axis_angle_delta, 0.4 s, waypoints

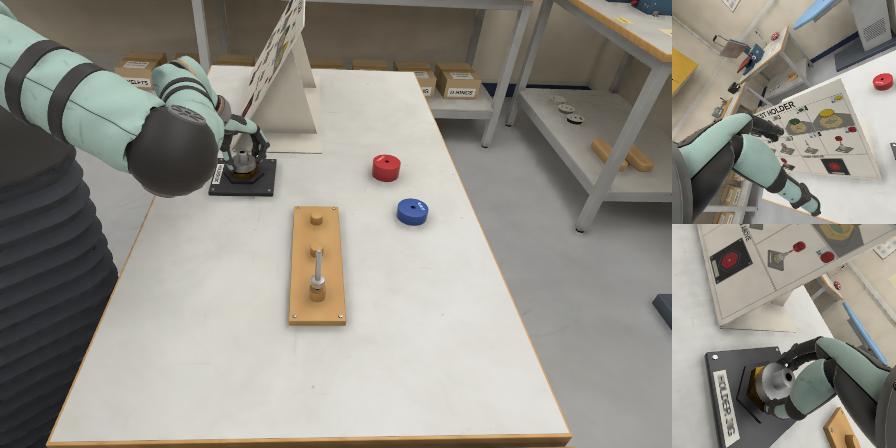R 412 -241 41, 1 0 -100, 99 -10 1, 39, tips 7 13 104, 22 65 105, 6 65 105. L 460 -83 333, 0 0 -100, -100 0 0, 81, tips 13 10 103, 18 -89 104, 3 -90 105. Base. Camera 20 -908 525, 54 55 -64, 74 -67 5

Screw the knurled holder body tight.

right position: 0.0 -0.1 0.0; rotation: -0.01 0.04 -1.00 8.9; gripper: 2.2; thumb: 1.4 2.3 -0.5; index: -0.4 -1.1 -0.2; middle: -0.1 -0.9 -0.3
left position: 0.0 0.0 0.0; rotation: -0.66 0.75 -0.02 0.1
base: 0.0 0.0 0.0
